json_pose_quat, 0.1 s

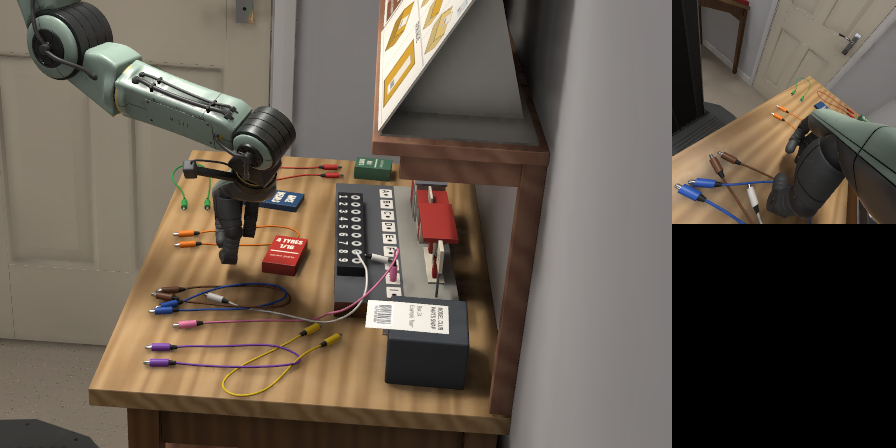R 440 -172 55, -10 -9 -99, -7 99 -8, 22, tips 22 28 129, 22 85 130, 8 53 90, -13 48 80. Camera 402 -1720 866, 12 89 -44, 99 -11 5
{"arm": {"position": [0.440, -0.172, 0.055], "rotation": [0.052, 0.033, -0.997, 0.042], "gripper": 0.022, "thumb": [0.022, 0.028, 0.129], "index": [0.022, 0.085, 0.130], "middle": [0.008, 0.053, 0.090], "ring": [-0.013, 0.048, 0.080]}}

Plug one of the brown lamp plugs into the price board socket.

{"arm": {"position": [0.408, -0.184, 0.049], "rotation": [0.155, 0.054, -0.985, 0.057], "thumb": [0.022, 0.027, 0.129], "middle": [0.007, 0.052, 0.089], "ring": [-0.013, 0.048, 0.079]}}
